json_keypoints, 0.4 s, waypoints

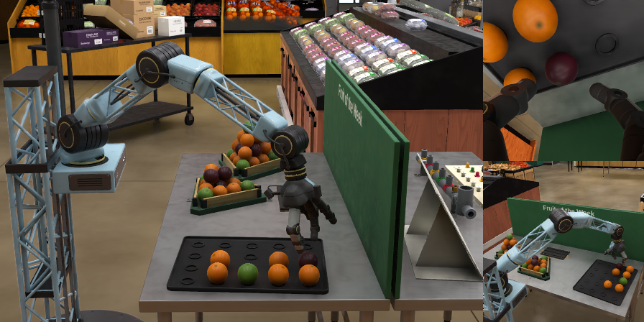R 757 -573 98, 17 -11 -98, 53 85 0, 67, tips 0 -46 176, 30 124 157, 0 44 178, -30 124 157. Base. Camera 487 -2325 845, 5 96 -28, 100 -5 -1
{"arm": {"points": [736.4, -559.5, 215.6, 733.9, -609.5, 98.1, 780.4, -535.5, 98.1], "thumb": [0.0, -46.4, 175.8], "index": [30.3, 124.5, 156.8], "middle": [0.0, 44.4, 178.4], "ring": [-30.3, 124.4, 157.1]}, "base": [0.0, 0.0, 0.000]}

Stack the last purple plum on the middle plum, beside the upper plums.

{"arm": {"points": [738.2, -564.9, 209.0, 736.1, -616.0, 91.8, 782.9, -541.3, 91.5], "thumb": [0.0, -47.5, 175.8], "index": [30.3, 124.6, 156.7], "middle": [0.0, 44.7, 178.4], "ring": [-30.3, 124.9, 157.4]}, "base": [-0.1, 0.0, 0.000]}
